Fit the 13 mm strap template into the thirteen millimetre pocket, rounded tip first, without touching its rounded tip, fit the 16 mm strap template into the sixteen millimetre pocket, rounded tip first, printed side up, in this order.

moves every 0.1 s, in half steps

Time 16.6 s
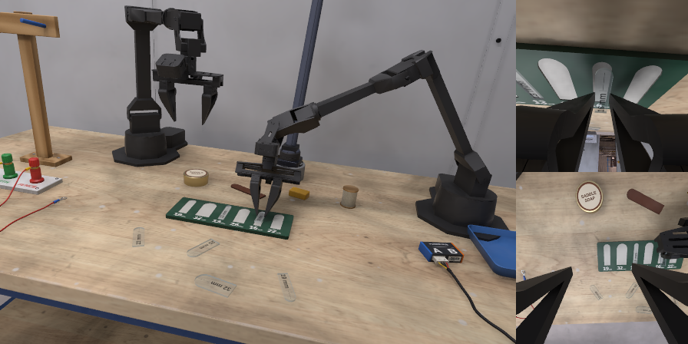C520 R462548446496600503599505485066 L508592425487579440597497476015

L492490501496500504500
L492490499
L490490501496500504500
L494488505
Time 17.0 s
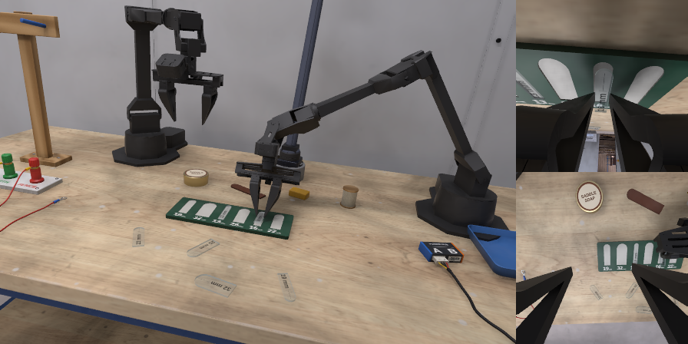C520 R462548446496600503599504485066 L508592425487579440597498476015

L497486508
L497482514498500504500
L498478516
L497478514498500504500
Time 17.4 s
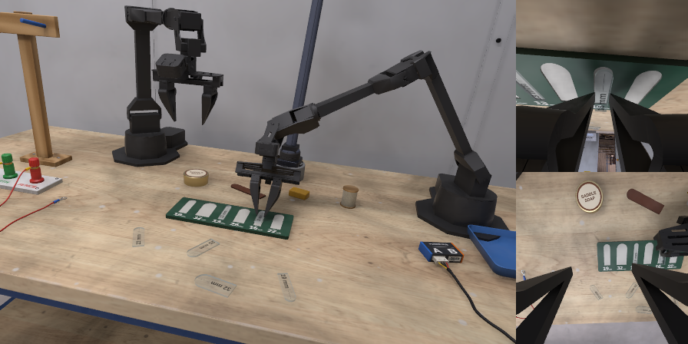C520 R462548446496600503599504485066 L508592426487578439597498476015

L497478508
hold
hold
L496482502496500504500
L496486500
